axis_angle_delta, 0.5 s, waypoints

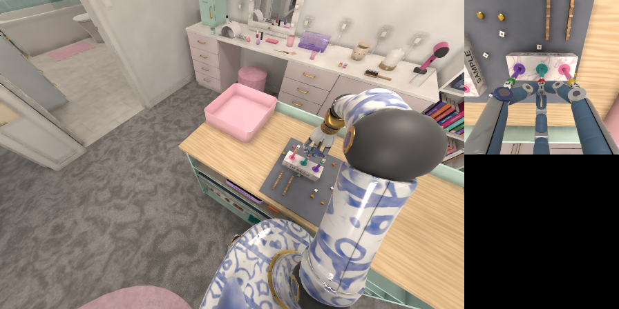R 522 112 155, 4 -1 -100, 51 86 1, 11, tips 0 -14 147, 11 6 147, -11 6 146. Base. Camera -1 190 716, 47 31 -83, 55 -83 0

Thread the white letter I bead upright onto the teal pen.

position: 0.0 0.0 0.0; gripper: 1.7; thumb: 0.0 -0.4 0.0; index: 0.3 0.2 0.0; middle: -0.3 0.2 0.1
base: 0.0 0.0 0.0
